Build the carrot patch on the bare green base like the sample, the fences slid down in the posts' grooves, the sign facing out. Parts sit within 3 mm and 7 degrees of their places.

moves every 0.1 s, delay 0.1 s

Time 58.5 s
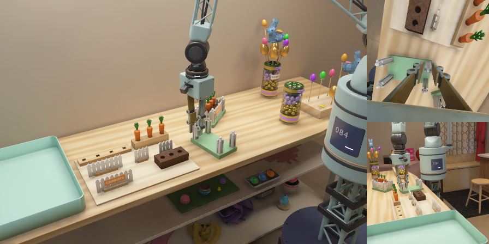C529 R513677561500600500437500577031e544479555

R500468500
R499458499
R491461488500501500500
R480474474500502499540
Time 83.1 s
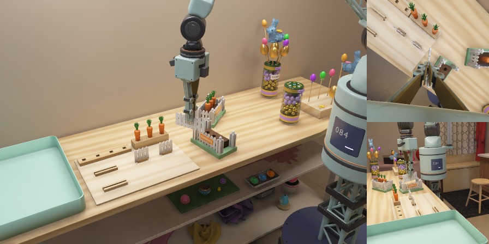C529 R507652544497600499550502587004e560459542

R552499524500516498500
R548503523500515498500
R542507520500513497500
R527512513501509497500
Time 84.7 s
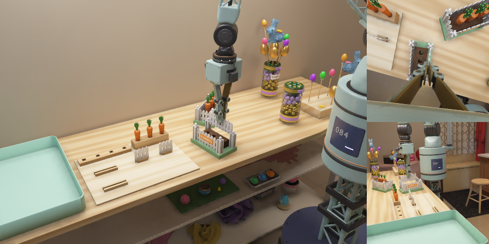C529 R539663558500600500577500564004e559462555

R500525500
R500518500
R500512500
hold
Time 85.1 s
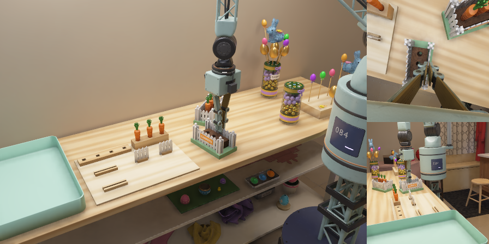C529 R538673559500600500577500564004e550471556

R501502500
hold
hold
R500500500
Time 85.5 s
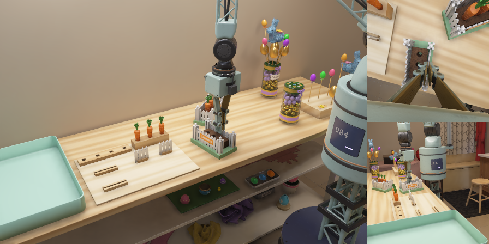C529 R538674559499600500577500564004e550472557

hold
hold
hold
R500500500500500500510
R500500500500500500508
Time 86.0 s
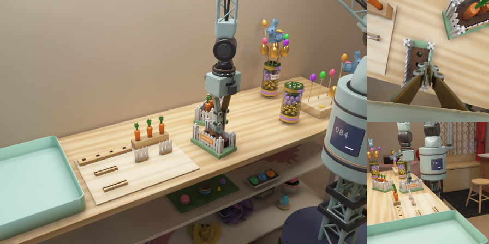C529 R538674559499600500577500564004e550472556

hold
hold
R500497500
R500490500
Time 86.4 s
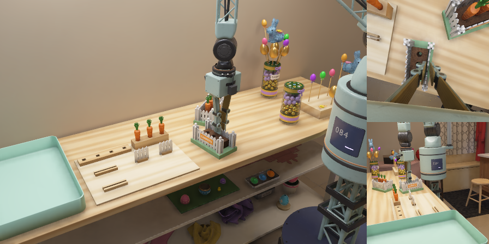C529 R538674559499600500577500564014e550472556

R499481499500499500500
R496472498500496500500
R488470496500491500507
R479478492500486499500
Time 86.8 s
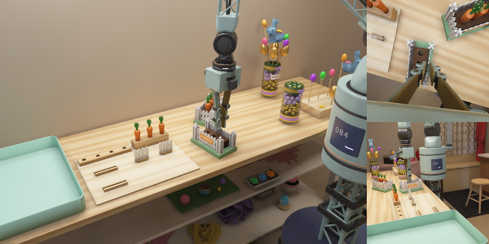C529 R538667558499600500576501565014e555466555

R472489489500482499500
R468496488500480499500
R470497489500480500500
R470499489500481501500
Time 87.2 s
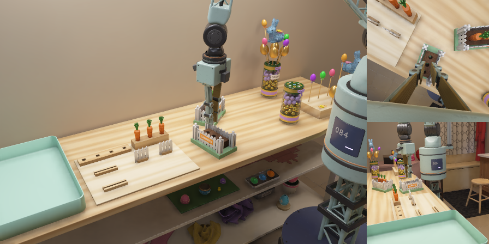C529 R529661555500600500561500579021e558462550

R472499489500481501500
R473500490499481501500
R473500490499481501500
R473500490500481501500
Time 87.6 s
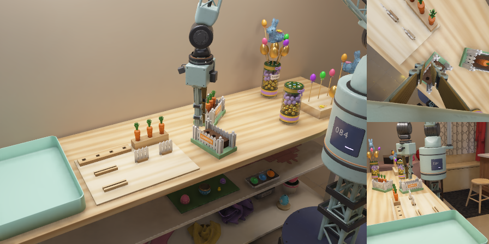C529 R515660550501600500532499595021e555464545

R472499490500481501500
R472499490500481501500
R473500490499481501500
R473501489499481501500
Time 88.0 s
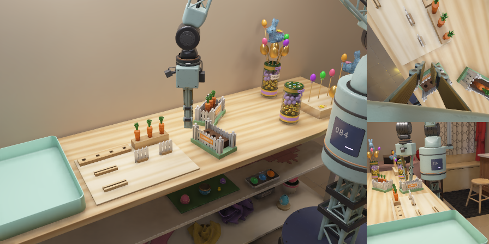C529 R504660546501600501504499600021e552468542

R472502490500481501500
R472503489500481501500
R472507489500481502500
R473513490500481502500
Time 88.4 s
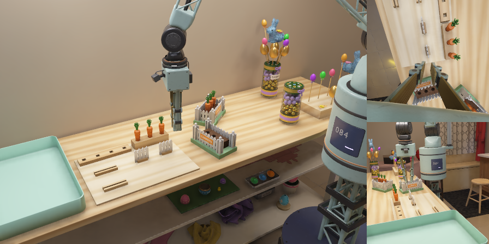C529 R492660541501600500476500597021e548472538

R477517492500483501500
R486518495499487501500
R494514498499492502500
hold
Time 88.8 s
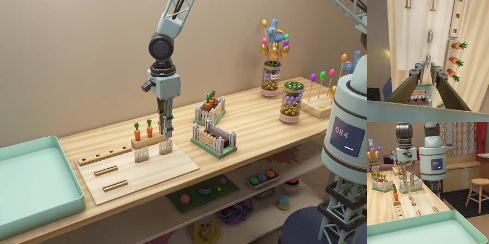C529 R483667538501600500453500588021e541480536

hold
hold
R500500500500500500500
hold
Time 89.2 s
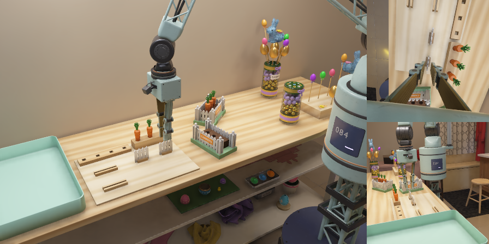C529 R482668537499600500450500587021e541481536

hold
R500504500
R500509500
R500516500
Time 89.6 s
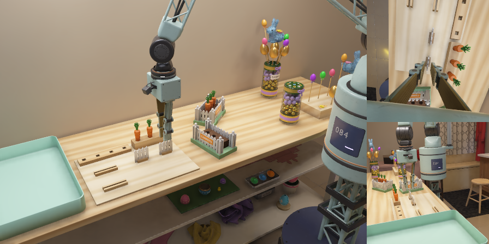C529 R483669537500600500450500587021e540481536

R500519500
R500517500
R500511500
hold
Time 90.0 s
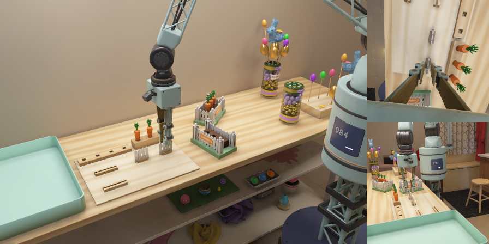C529 R482676537500600500450500587021e537487536

hold
hold
R500500500500500500479
hold
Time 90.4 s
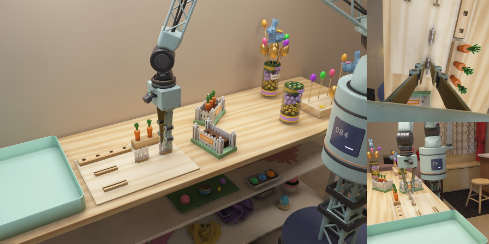C529 R483677537500600500450500587021e536487536

hold
hold
hold
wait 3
R501492500
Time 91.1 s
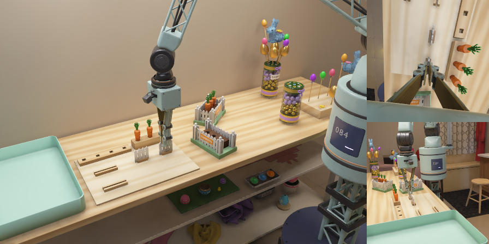C529 R482677537500600500450500587004e536487536

R502483500
R512472500500499500500
R524467500500498500500
R538469500500497500500
